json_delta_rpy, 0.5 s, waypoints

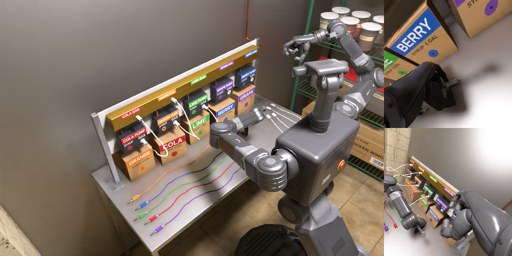R 342 -312 458, 20 42 -88, 79 47 40, 18, tips 17 24 106, 17 70 108, 6 44 74, -10 40 66, -22 39 59. L 477 -145 5, 0 -2 -100, -99 -12 0, 12, tips 17 -28 107, 18 -65 108, 6 -44 74, -10 -40 66, -22 -40 59. Base. Camera -333 810 1103, 61 -46 -64, -64 -76 -6

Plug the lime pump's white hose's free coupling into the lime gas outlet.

{"right": {"position": {"x": 0.0, "y": 0.3, "z": 0.1}, "thumb": {"thumb_x": -0.1, "thumb_y": 0.4, "thumb_z": -0.1}, "index": {"index_x": 0.0, "index_y": -0.1, "index_z": 0.0}, "middle": {"middle_x": 0.0, "middle_y": 0.1, "middle_z": -0.5}, "ring": {"ring_x": 0.0, "ring_y": 0.0, "ring_z": 0.1}, "little": {"little_x": 0.2, "little_y": -0.1, "little_z": -0.7}}, "left": {"position": {"x": 0.8, "y": -0.5, "z": -0.4}, "grip": 0.02, "thumb": {"thumb_x": -0.2, "thumb_y": -6.3, "thumb_z": 0.0}, "index": {"index_x": 1.1, "index_y": 9.4, "index_z": 0.2}, "middle": {"middle_x": 0.0, "middle_y": 0.1, "middle_z": -0.4}, "ring": {"ring_x": -0.1, "ring_y": 0.2, "ring_z": -0.4}, "little": {"little_x": 0.2, "little_y": 0.0, "little_z": 0.1}}, "base": {"forward": 0.1, "left": -0.7, "turn_left": 0.0}}
